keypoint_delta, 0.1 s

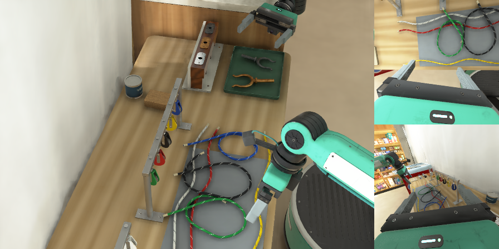R 206 776 1140, -59 7 -80, -80 -1 59, 110. L 166 870 642, -32 95 -8, 41 21 89, 110. Base. Camera 1031, 0 70 71, 100 0 0

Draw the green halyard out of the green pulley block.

R500500500 L500497501500500499500500499 B500500500
